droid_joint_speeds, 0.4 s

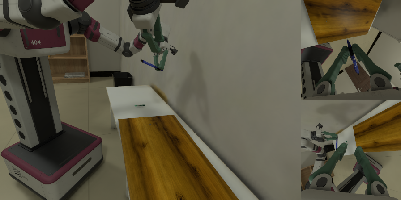R joints 88 10 43 63 -103 35, 609 7 468, 1 70 -72, 8 -72 -69, 24. L joints 38 45 99 83 -101 -83, 525 266 332, 23 -58 -78, 82 -31 47, 9. Torso joints 484. Camera 798 -448 510, -36 83 -43, 90 43 7

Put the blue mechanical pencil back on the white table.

[0.03, 0.28, -0.09, 0.01, 0.03, -0.05, 0.76, -0.63, 0.29, 0.36, -0.10, 0.22, 1.43, 1.00, 0.000]
